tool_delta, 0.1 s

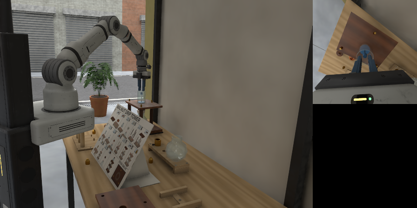R -90 285 1697, 0 100 0, 90 -1 -44, 19. Base. Camera 1293, 1 22 98, 100 -3 0

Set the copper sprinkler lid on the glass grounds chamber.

R487488456 B500500500
